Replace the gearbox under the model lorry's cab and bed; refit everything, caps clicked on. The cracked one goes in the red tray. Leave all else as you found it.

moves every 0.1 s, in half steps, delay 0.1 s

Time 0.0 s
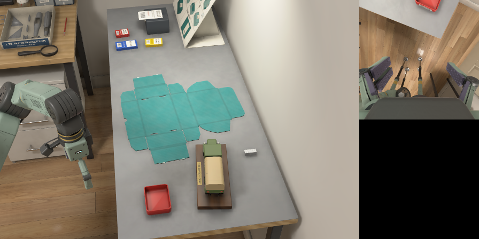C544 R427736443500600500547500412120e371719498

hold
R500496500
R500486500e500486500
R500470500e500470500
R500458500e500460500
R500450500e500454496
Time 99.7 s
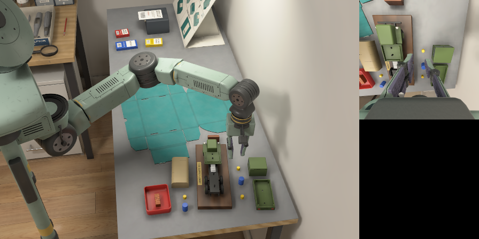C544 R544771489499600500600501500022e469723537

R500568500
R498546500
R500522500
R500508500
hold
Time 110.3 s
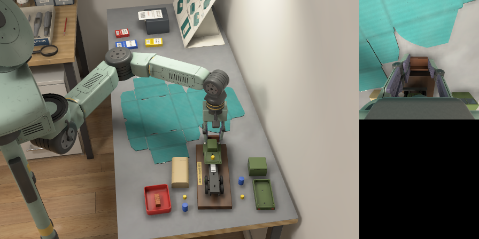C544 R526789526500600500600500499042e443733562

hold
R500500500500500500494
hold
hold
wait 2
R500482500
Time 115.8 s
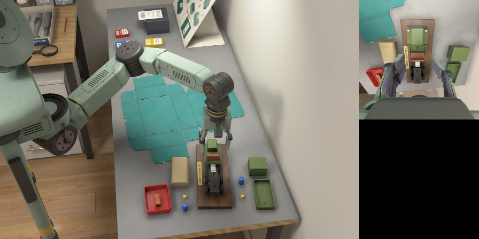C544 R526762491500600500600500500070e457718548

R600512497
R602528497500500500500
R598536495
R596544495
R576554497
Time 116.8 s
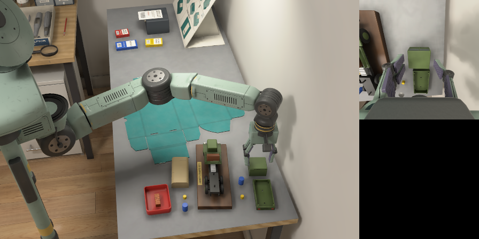C544 R562779489500600500600500500070e479727522

hold
hold
hold
R500512500
R500522500
R500528500
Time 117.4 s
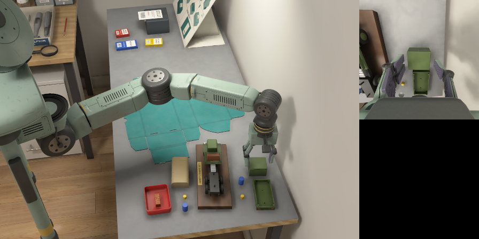C544 R562780489500600500600500500070e478728523

R498526500
R498522500
R500516500
hold
hold
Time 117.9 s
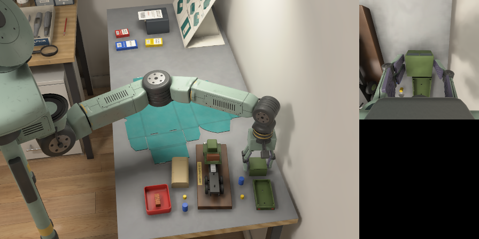C544 R562786490500600500600500500070e478731524

R500500500500500500483
hold
hold
hold
hold
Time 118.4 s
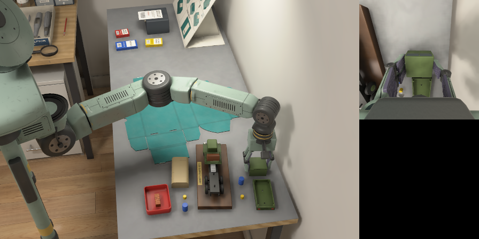C544 R562787490500600500600500500058e478731524

hold
R500500500500500500494
hold
hold
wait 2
R500480500
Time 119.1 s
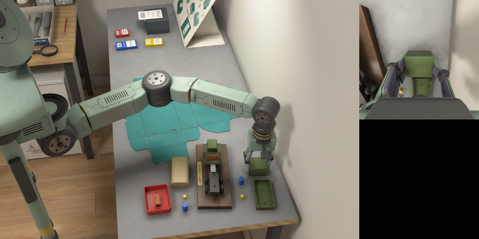C544 R562787490500600500600500500057e478731524

R498460500
R482440501
R462432503
R440430506
R422434505
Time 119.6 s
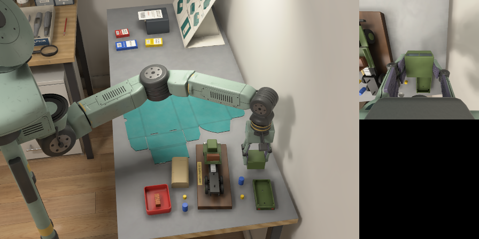C544 R558775490501600500600499500057e476725527

R412442506
R408446506
R406452506
R408464506
R428500505
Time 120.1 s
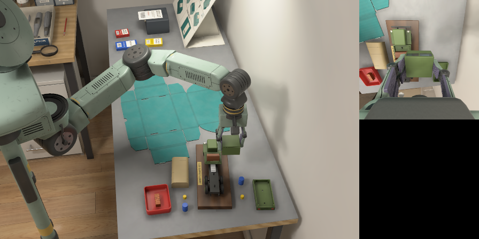C544 R535760491501600500600499500057e462716543

R454536503e478524530
R478548502
R494540500
R500520500
R500508500
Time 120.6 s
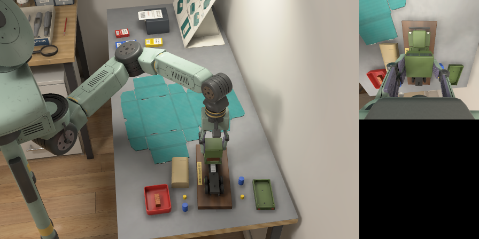C544 R523766492500600500600500500057e456720550

hold
hold
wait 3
R500502500
R500504500
R500508500
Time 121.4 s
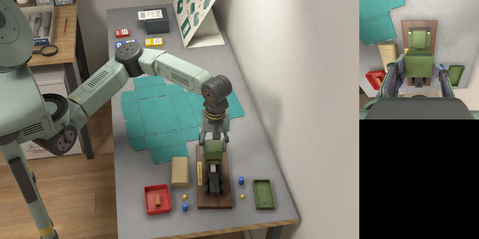C544 R523767492500600500600500500057e456720550

R500510500
R500510500
R500508500
R500508500
R500508500
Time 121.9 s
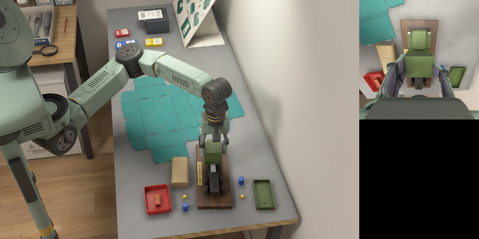C544 R523770492500600500600500500057e456721551

R500508500
R500510500
R500510500
R500510500
R500506500
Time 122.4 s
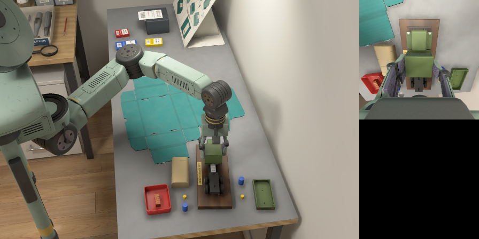C544 R523772492500600500600500500057e456723551

R500502500
hold
hold
R500500500500500500513
hold
hold
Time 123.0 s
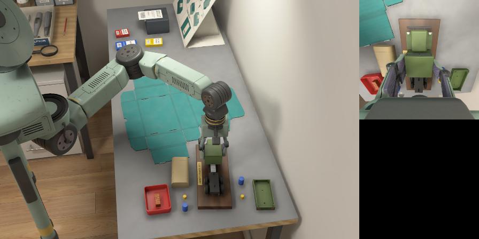C544 R523773492500600500600500500061e456723551

hold
hold
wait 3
R500484500
R500464500
R500440500
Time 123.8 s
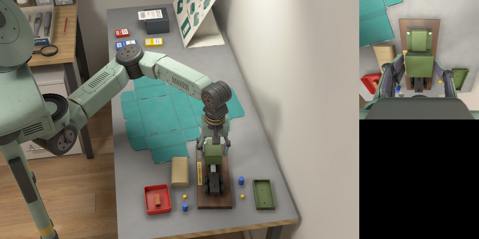C544 R523772492500600500600500500070e456722551

R504428496
R527440480
R553466460
R573496447
R576518443
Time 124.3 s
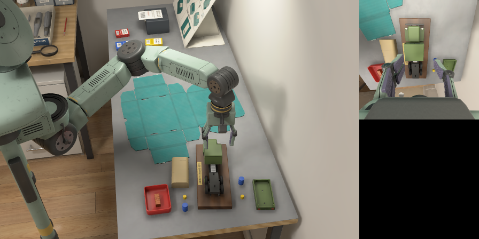C544 R529757488500600499600500500070e461715544

R578528442
R576532443
R576534445
R576538445
R574546445
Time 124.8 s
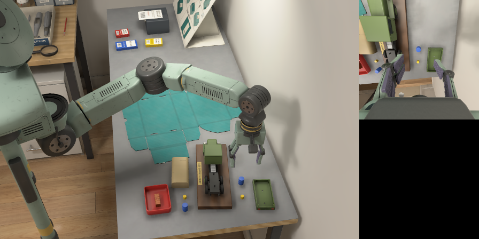C544 R550763473499600500600501500070e477718522

R565558451
R540568471
R519572487
R508562497
R502542500
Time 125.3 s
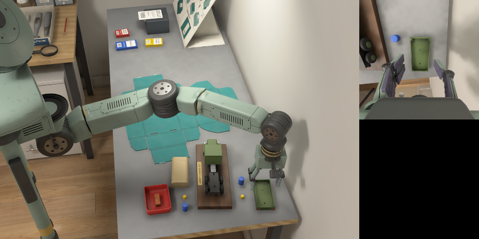C544 R563778463499600500600501500070e485727505

R500520500
R500506500
hold
hold
hold
R500514500
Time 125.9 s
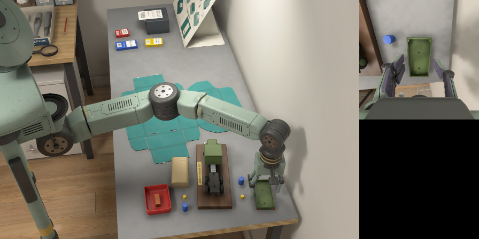C544 R564784462500600500600500500070e485729506

R500528500
R500530500
R500520500
R500510500
hold
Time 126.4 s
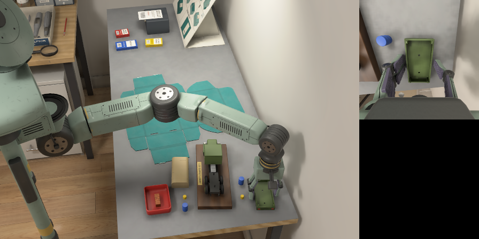C544 R564790463500600500600500500070e485732507

hold
R500500500500500500483
hold
hold
hold
hold
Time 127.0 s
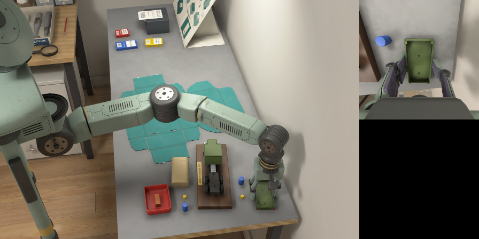C544 R564790463500600500600500500058e485732507

hold
hold
R500500500500500500495
hold
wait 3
R496482500
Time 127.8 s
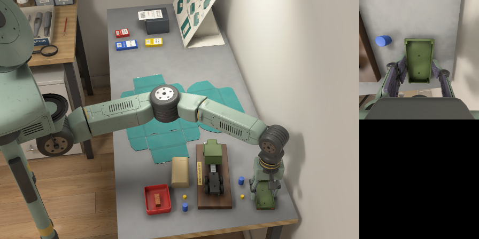C544 R564790463500600500600500500057e485732507

R488462503
R464446506
R439442512
R419444518
R409448518
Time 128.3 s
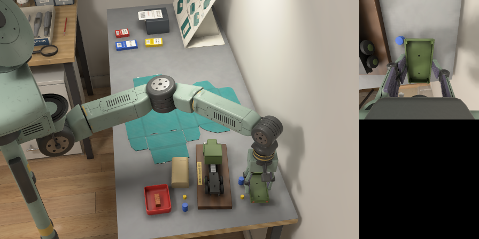C544 R556780464501600500600499500057e482726515

R403454519
R401460519
R403474519
R417492516
R447514510
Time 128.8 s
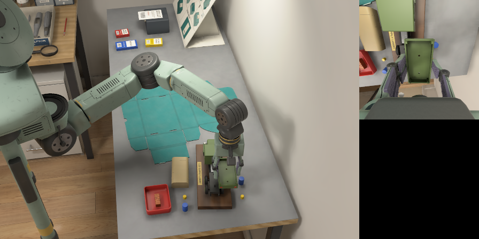C544 R530769469501600500600499500057e469719535

R478526504
R494522500
hold
hold
hold
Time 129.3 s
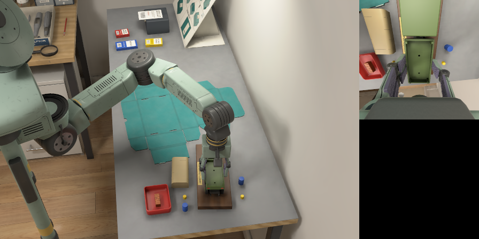C544 R523772470500600500600500500057e466720540

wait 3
R500502500
R502506500
R502510500e504514500
R500510500e502514502
R500510500
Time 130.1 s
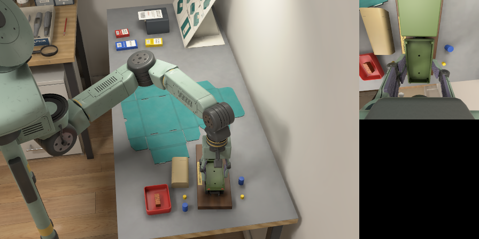C544 R523774470500600500600500500057e466722540

R500510500
R500512500
R500512500
R500508500
R500504500
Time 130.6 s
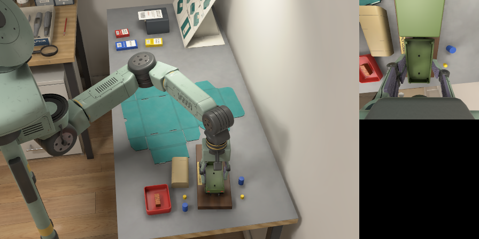C544 R523777470500600500600500500057e467724540

hold
hold
R500500500500502500513
hold
hold
hold
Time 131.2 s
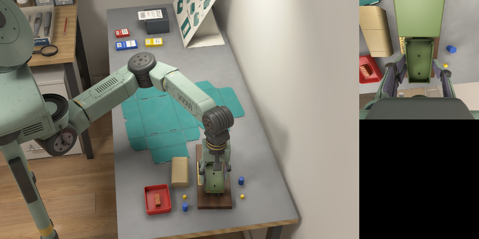C544 R523777470500600500600500499066e467724540

hold
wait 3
R500484500
R500466500500500500460
R500446500500500500460
R494436498502498500460
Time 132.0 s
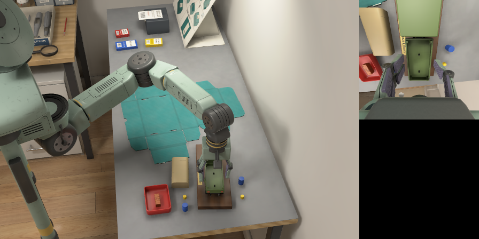C544 R523774470500600500600500499069e466722540

R465448488502498500460
R432476479500500500467
R418506476
R416528476
R430550479
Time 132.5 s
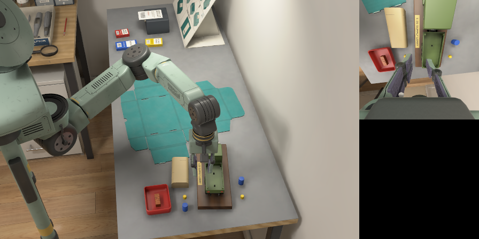C544 R511764466501600500600499500029e463716542

R445568482500498502500
R469572490
R490568499
R498556500
R500538500
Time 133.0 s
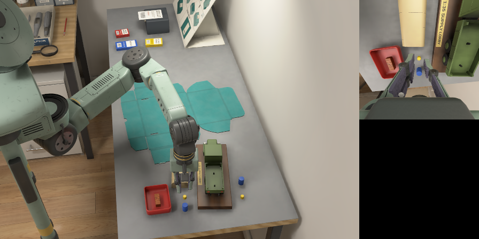C544 R499781463500600501600500501022e462722545

R500518500
R500504500
hold
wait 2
R500508500
R500518500
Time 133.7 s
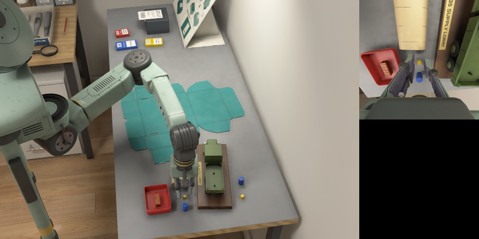C544 R499786463500600500600500501022e462725545

R500520500
R500514500
R500508500
hold
hold
